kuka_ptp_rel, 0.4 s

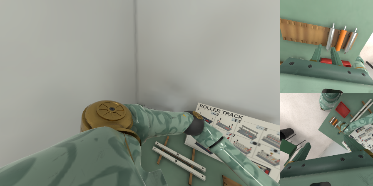R joints 144 34 -99 94 -97 133 -167, 379 -161 1356, 0 0 -100, 0 100 0, 110. L joints 75 9 -97 81 -136 93 -5, 437 -3 872, -1 0 -100, -80 -60 1, 31. Torso joints 384. Base. Head 72 32. Camera 79 85 1443, 27 81 -53, 95 -31 0

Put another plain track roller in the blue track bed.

R: PTP_REL {A1 0.01, A2 0.12, A3 -0.03, A4 0.05, A5 -0.02, A6 0.00, A7 -0.06}
L: PTP_REL {A1 -2.35, A2 -3.84, A3 -0.29, A4 -5.80, A5 -0.59, A6 -1.74, A7 1.32}
